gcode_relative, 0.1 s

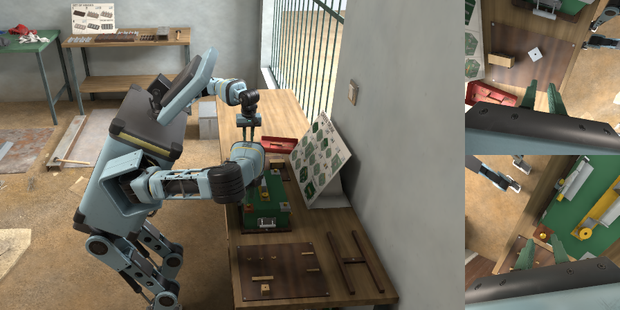R 433 -103 151, -1 0 -100, 66 75 -1, 32. L 451 318 173, 1 0 -100, -100 -6 -1, 22. Base. Camera 352 -1317 1089, 1 85 -52, 100 -2 0

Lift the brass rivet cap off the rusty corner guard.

T1 G91 G1 X-0.1 Y0.9 Z-8.0
